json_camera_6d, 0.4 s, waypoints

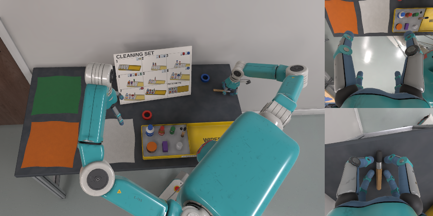R 397 -104 1644, -8 49 87, -74 55 -38, 36, tips 0 -24 123, 25 0 123, 0 25 123, -25 0 123. L -198 7 970, -8 48 87, 66 -63 41, 126, tips 0 73 123, 73 0 123, 0 -73 123, -73 0 123. Base. Camera 2167, 8 -48 -87
{"right": {"position": [0.397, -0.104, 1.644], "rotation": [0.662, 0.678, -0.319, -0.745, 0.547, -0.382], "gripper": 0.036, "thumb": [0.000, -0.024, 0.123], "index": [0.025, 0.000, 0.123], "middle": [0.000, 0.025, 0.123], "ring": [-0.025, 0.000, 0.123]}, "left": {"position": [-0.198, 0.007, 0.970], "rotation": [-0.751, -0.604, 0.268, 0.656, -0.634, 0.409], "gripper": 0.126, "thumb": [0.000, 0.073, 0.123], "index": [0.073, 0.000, 0.123], "middle": [0.000, -0.073, 0.123], "ring": [-0.073, 0.000, 0.123]}, "base": [0.000, 0.000, 0.000]}

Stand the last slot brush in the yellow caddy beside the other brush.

{"right": {"position": [0.397, -0.104, 1.644], "rotation": [0.662, 0.678, -0.319, -0.744, 0.547, -0.382], "gripper": 0.026, "thumb": [0.000, -0.018, 0.122], "index": [0.021, 0.000, 0.123], "middle": [0.000, 0.021, 0.123], "ring": [-0.020, 0.000, 0.123]}, "left": {"position": [-0.198, 0.007, 0.970], "rotation": [-0.751, -0.604, 0.268, 0.656, -0.634, 0.409], "gripper": 0.126, "thumb": [0.000, 0.073, 0.123], "index": [0.073, 0.000, 0.123], "middle": [0.000, -0.073, 0.123], "ring": [-0.073, 0.000, 0.123]}, "base": [0.000, 0.000, 0.000]}
